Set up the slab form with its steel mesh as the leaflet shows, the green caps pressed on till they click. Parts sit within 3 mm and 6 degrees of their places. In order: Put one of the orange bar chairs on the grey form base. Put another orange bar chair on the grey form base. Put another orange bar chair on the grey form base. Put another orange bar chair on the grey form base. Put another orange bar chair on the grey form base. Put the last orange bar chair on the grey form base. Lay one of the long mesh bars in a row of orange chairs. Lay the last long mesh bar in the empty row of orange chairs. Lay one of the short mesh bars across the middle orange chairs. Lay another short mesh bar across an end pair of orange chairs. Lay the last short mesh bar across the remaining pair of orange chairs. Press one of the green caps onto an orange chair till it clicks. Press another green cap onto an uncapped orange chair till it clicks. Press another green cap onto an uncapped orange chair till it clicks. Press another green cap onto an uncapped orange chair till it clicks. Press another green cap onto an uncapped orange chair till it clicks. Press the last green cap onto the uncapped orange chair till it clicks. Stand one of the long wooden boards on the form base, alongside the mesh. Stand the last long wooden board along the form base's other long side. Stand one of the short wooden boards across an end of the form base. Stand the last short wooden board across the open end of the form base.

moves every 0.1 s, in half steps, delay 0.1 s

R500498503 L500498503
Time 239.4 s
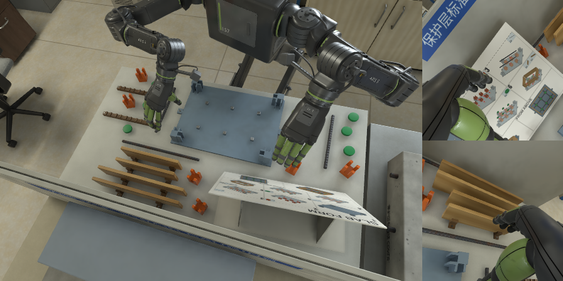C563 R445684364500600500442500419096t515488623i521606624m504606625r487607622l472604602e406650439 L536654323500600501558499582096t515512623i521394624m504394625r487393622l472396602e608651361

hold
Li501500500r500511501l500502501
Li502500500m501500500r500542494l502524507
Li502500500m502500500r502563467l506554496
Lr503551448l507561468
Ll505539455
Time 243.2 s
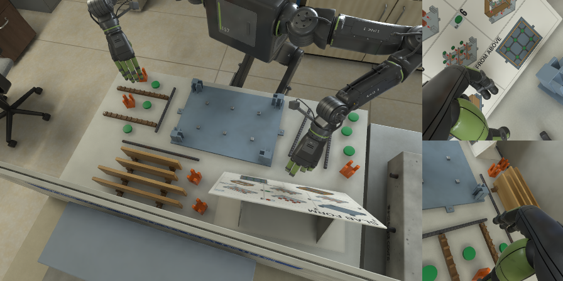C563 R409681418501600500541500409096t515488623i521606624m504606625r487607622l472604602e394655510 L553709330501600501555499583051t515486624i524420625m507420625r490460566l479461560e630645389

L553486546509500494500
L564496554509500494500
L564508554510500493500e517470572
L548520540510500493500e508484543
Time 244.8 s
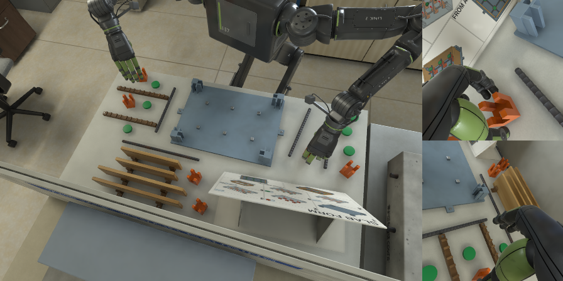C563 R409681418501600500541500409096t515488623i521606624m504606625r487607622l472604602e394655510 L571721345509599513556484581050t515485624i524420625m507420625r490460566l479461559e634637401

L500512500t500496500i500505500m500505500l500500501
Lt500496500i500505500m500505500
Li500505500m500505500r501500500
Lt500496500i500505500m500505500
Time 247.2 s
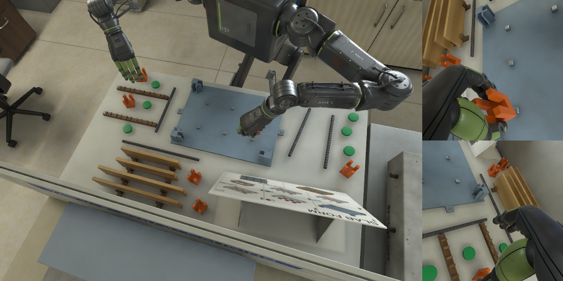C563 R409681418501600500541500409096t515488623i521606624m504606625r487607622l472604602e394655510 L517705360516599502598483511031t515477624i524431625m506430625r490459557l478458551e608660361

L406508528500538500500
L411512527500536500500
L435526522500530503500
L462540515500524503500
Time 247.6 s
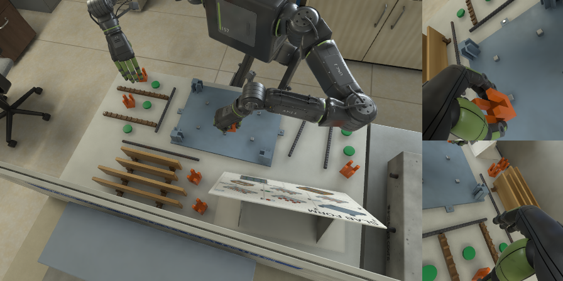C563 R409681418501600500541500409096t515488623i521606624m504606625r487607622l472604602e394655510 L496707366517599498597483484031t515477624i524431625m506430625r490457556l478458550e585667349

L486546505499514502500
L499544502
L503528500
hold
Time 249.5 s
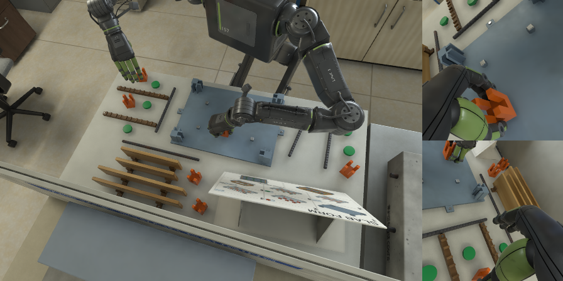C563 R409681418501600500541499409096t515488623i521606624m504606625r487607622l472604602e394655510 L492720367513599499596487473031t515477624i524431625m506430625r490457556l478458550e583674350

L502512501
L502510501
hold
hold
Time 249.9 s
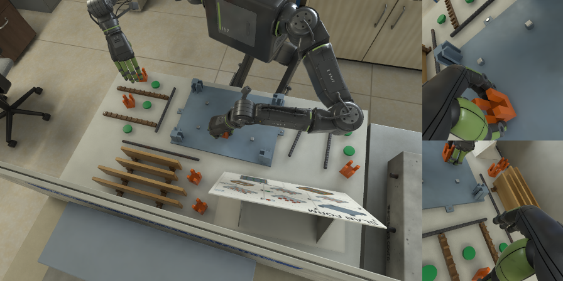C563 R409681418501600500541499409096t515488623i521606624m504606625r487607622l472604602e394655510 L492723367513599499596487473031t515477624i524431625m506431625r490457556l478458550e583675351

Lt501487497i499507498m500506498
L502498501t500496499i500502499m500502499
Lt500501500i500499500m500499500
Lt500503500i500497500m500497500
Lt500505500i500495500m500495500
Lt500508500i500491500m500491500r500502504l500502504
Lt500505500i500494500m500494500l500501503
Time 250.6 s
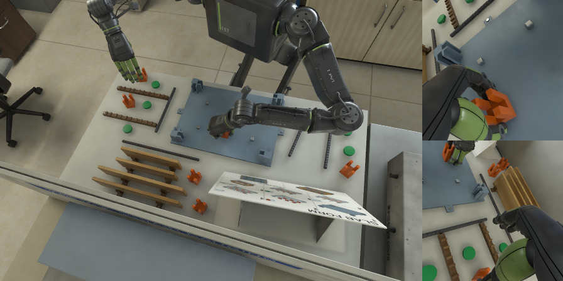C563 R409681418501600500541499409096t515488623i521606624m504606625r487607622l472604602e394655510 L492723367513599499596487473038t515480624i524428625m507427625r490457556l478458550e583675351

Lr500502507l501502506
L502494501r500500504l501501503
L502480501r500500504l500500502
L502460501t500501500i500498500m500498500r500500502l500500502
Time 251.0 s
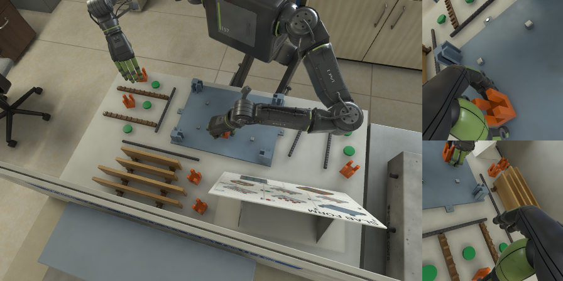C563 R409681418501600500541499409096t515488623i521606624m504606625r487607622l472604602e394655510 L492723367513599499596487473049t515485624i524422625m507421625r490459562l479461556e583675351

L503440500500502500500r500500502l501501502
L499426494499504502500r500500502l501501503
L486428475496506505500
L472440450495508506500r500501501e475474487
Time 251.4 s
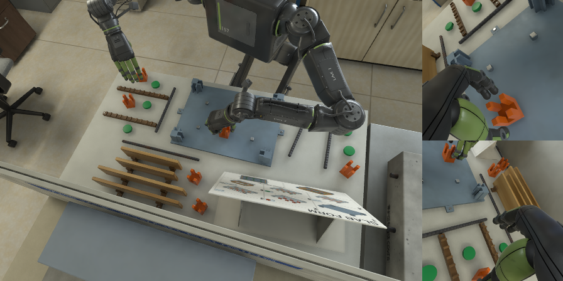C563 R409681418501600500541499409096t515488623i521606624m504606625r487607622l472604602e394655510 L492711367513599499595488472051t515486624i524420625m507420625r490459565l479461558e582671349

L460458429494508508500e465480487
L453470419494508508500
L449484414494510508500
L450492412494510508500
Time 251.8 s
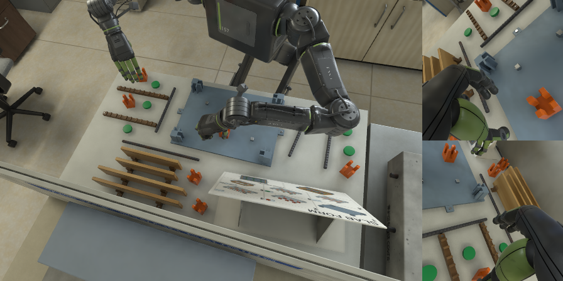C563 R409681418501600500541499409096t515488623i521606624m504606625r487607622l472604602e394655510 L483702353507600494594491467052t515486624i524420625m507420625r490460566l479461560e575667347

L450502412494508508500
L452508413493508510500
L454520417493510510500
L460532429493510510500
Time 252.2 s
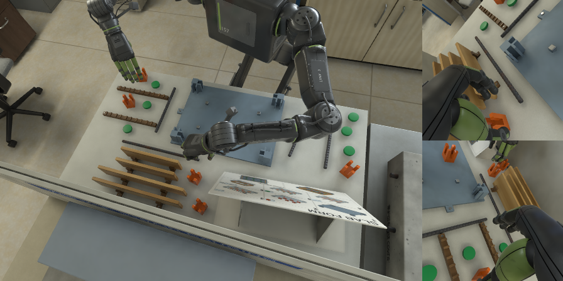C563 R409681418501600500541500409096t515488623i521606624m504606625r487607622l472604602e394655510 L472702333501600491592496461052t515486624i524420625m507420625r490460566l479461560e562668345

L474540451494508508500
L487538473494506505500
L497524490
hold
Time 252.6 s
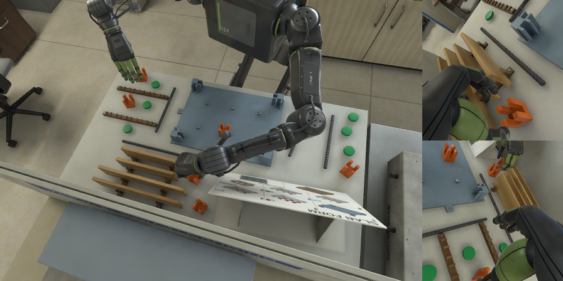C563 R409681418501600500541499409096t515488623i521606624m504606625r487607622l472604602e394655510 L465710322495599487589499455052t515486624i524420625m507420625r490460566l479461560e554672346

L504498501499500502500
L503498500
hold
L500502503
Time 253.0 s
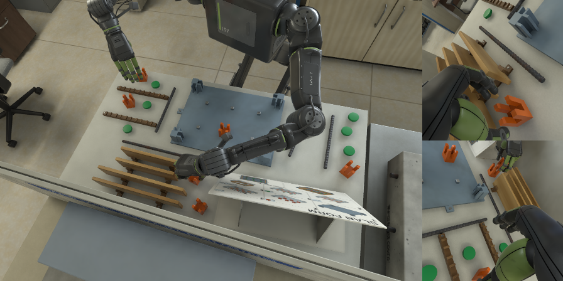C563 R409681418501600500541499409096t515488623i521606624m504606625r487607622l472604602e394655510 L465711321494599486589499455052t515486624i524420625m507420625r490460566l479461560e554672346

L500514503499500502500
L500530503e500512503
L500542503e500512503
L502544501
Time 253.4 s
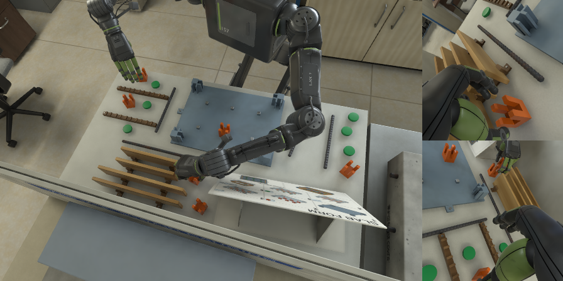C563 R409681418501600500541499409096t515488623i521606624m504606625r487607622l472604602e394655510 L464714322493599486589499454052t515486624i524420625m507420625r490460566l479461560e554674347

L502538501t501495500i500503500m500502500r500500499
L502532501t500495500i500505500m500505500r499500500
L503522500t500495500r500500501
L503512500t500496500i500505500m500505500r500500501
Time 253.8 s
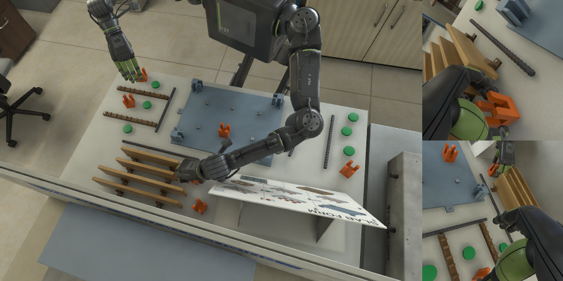C563 R409681418501600500541499409096t515488623i521606624m504606625r487607622l472604602e394655510 L464723322493599486589500454046t515483624i524422625m507422625r490460566l479461560e554677348

Lt500497500i500505500m500505500
Lt500497500m500505500
Lt500497500i500504500m500505500
Lt500496500i500504500m500505500
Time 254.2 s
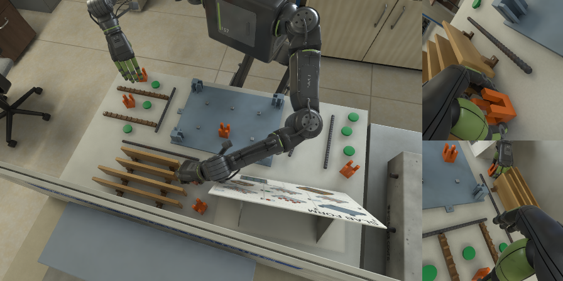C563 R409681418501600500541499409096t515488623i521606624m504606625r487607622l472604602e394655510 L464725322493599486589500454036t515479624i524428625m507428625r490460566l479461560e554678348

Lt500501500i500504500m499500500
Lt500497500i500501500m500501500r500500499
L502496501t501490498i499503499m500504498r500499498l500499498
L502480501t501483496i499505498m500507497r500500497l501500497
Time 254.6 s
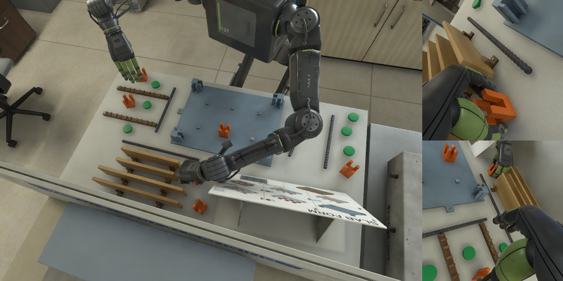C563 R409681418501600500541499409096t515488623i521606624m504606625r487607622l472604602e394655510 L464725322493599486589500454034t515480624i524431625m506430625r490460566l479461560e554678348

L502460501t501483496i499507498m500508497r500500497l501500497
L503436500t501483496i499509498m500509498r500500497l501500497
L503420502r500500497
L502418514500498500500r500500497l500500498
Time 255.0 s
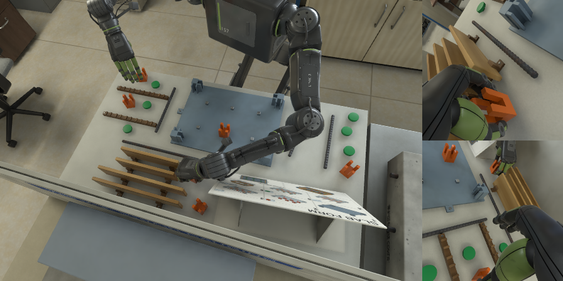C563 R409681418501600500541499409096t515488623i521606624m504606625r487607622l472604602e394655510 L464718322493599486589499455031t515477624i523431625m507431625r490460563l479461556e555675347

L501428533500496500500r500500497l500500498
L503446561500494500500e524478495
L505462585500492500500r500499497l500499498
L503478601502492501500
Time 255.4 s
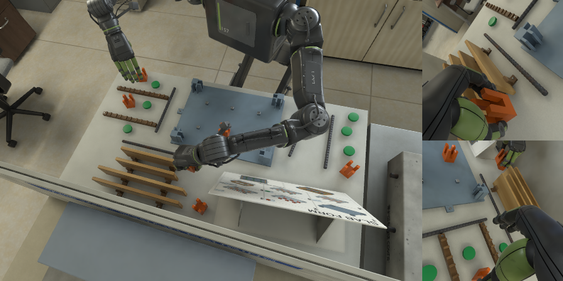C563 R409681418501600500541499409096t515488623i521606624m504606625r487607622l472604602e394655510 L464703329494599485590499457031t515477624i523431625m507431625r490460559l479461554e557669345

L502492603502492501500
L502504603500492500500r499499499l500499499
L502512603500492500500
L503524601502490501500
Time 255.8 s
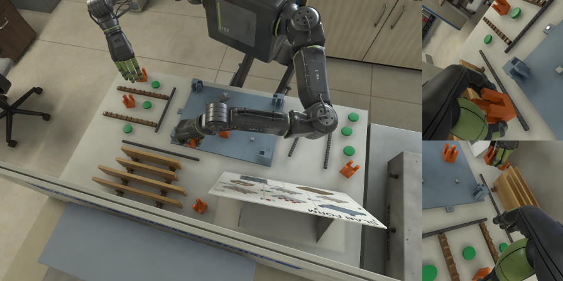C563 R409681418501600500541499409096t515488623i521606624m504606625r487607622l472604602e394655510 L465701350494599485593499463031t515477624i523431625m507431625r490459557l479460552e562669345

L502534596503490500500r500499499l500499499
L503548581503492500500
L503558561500492500500
L502554538500494500500
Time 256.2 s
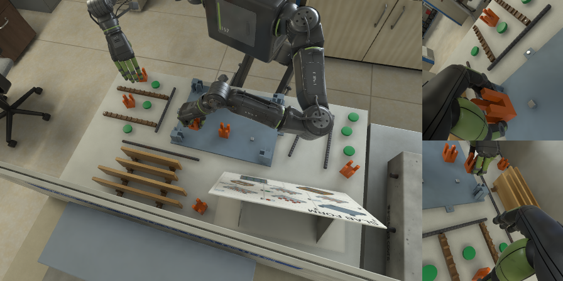C563 R409681418501600500541499409096t515488623i521606624m504606625r487607622l472604602e394655510 L465708370496599485595500469031t515477624i523431625m507431625r490458556l478458551e560674347

L503542517500494500500e501518506
L502524504
hold
hold
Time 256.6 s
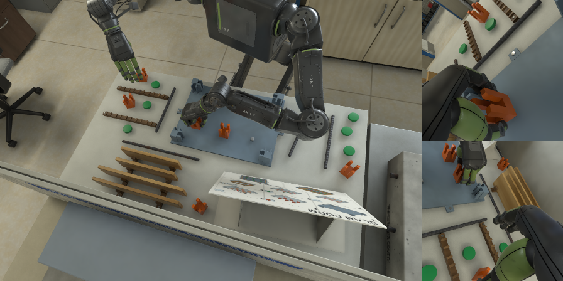C563 R409681418501600500541499409096t515488623i521606624m504606625r487607622l472604602e394655510 L465718375496599484596499473031t515477624i523431625m507431625r490458556l478458551e560679348

L504498501
hold
L506502499499500502500
L507508497498502503500
L506512499
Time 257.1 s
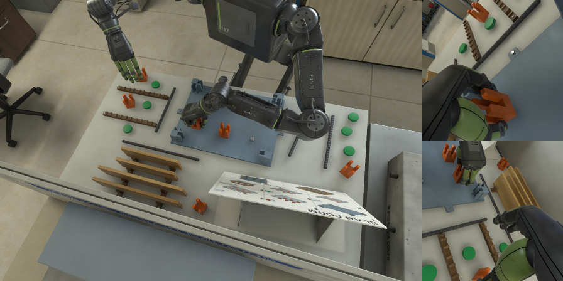C563 R409681418501600500541499409096t515488623i521606624m504606625r487607622l472604602e394655510 L465718375496599484596500473031t515477624i523431625m507431625r490458556l478458551e560679348

L504510501
L502512501
L502514501
L502512501
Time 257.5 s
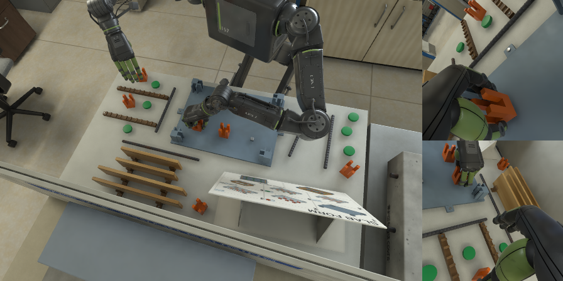C563 R409681418501600500541499409096t515488623i521606624m504606625r487607622l472604602e394655510 L466722375495599484596500472031t515477624i523431625m507431625r490458556l478458551e561681349

L503508500
Li500507499m499509497r500499500
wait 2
Lt501492498i499504499m500505498
L503498500t500501500i499500500m501500500r500501500
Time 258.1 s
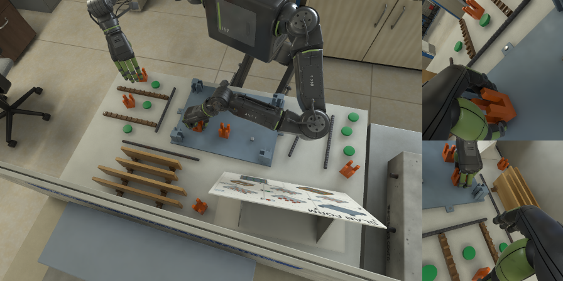C563 R409681418501600500541499409096t515488623i521606624m504606625r487607622l472604602e394655510 L466723375495599484596500472031t515477624i524431625m506431625r490457556l478458551e562682349

Lt500502500i500498500m500498500
Lt500504500i500496500m500496500
Lt500507500i500491500m500490500r500501502l500501501
L502498501m500492500l501503503
Lt500504500i500495500r500501506l500501504
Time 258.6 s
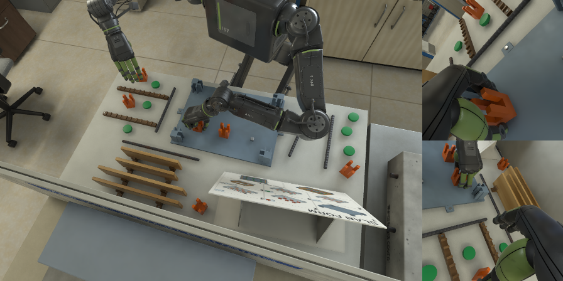C563 R409681418501600500541499409096t515488623i521606624m504606625r487607622l472604602e394655510 L466723375495599484596500472041t515482624i524426625m507426625r490458557l478458551e562682349

Lt500501500r500501504l500501503
Rr500499500 Ll500499504
Ri501500500m501500500r500480501l501492504 Lr500500502l501501504
Ri502500500m502500500r501448487l503463506 Lr500500502l501501504
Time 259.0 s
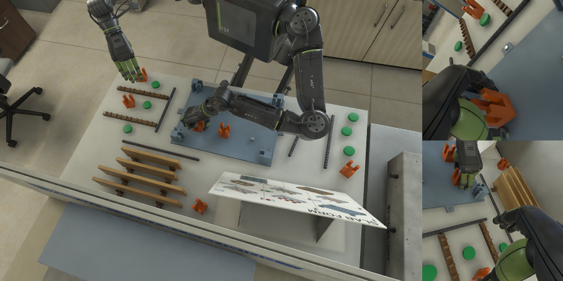C563 R409681418501600500541499409096t515488623i521606624m504606625r487606622l472604602e394655510 L466723375495599484596500472049t515485624i524421625m507421625r490460562l478460555e562682349

Ri502500500r502437457l507439486 Lr500500502
Rr502458447l506447460 Lr500500502
Rr502486461l505473456 Lr500500502
Rr501499487l501496474 Lr500500502
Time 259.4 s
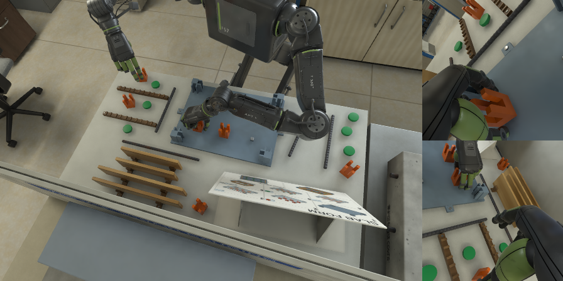C563 R409681418501600500541499409096t515488623i523606624m506606625r489540583l478543590e394655510 L466723375495599484596500472049t515485624i524421625m507421625r490460564l479461559e562682349

Rr500500498l500500491
R500498500t500505501i501493501m500494500r500500497l500501494 L503494500
R489496495499504502500t500512501i501485501m500488500 L503480500
R475494487499510502500t500513501i500486501m500488500 L503460500
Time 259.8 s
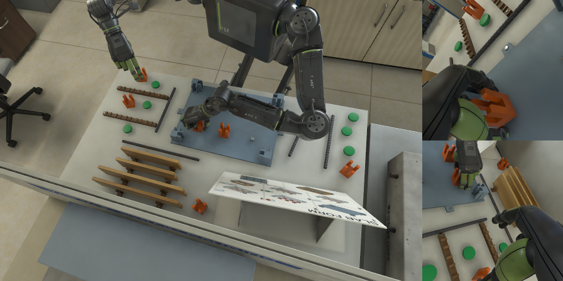C563 R409681418501600500541499409096t515489623i523604625m506605625r490540569l479539562e394655510 L466723375495599484596500472049t515485624i524421625m507421625r490460566l479461559e562682349

R456494478500512500500t500513500i500489500m500488500 L502434501500498500500
R441500472500514500500t500512500i500489500m500488500 L504414501503498500500
R436522469500514500500t500512500i500491500m500488500 L511402495504496498500
R441546472500514500500t500506500i500496500m500495500 L523398489506494499500
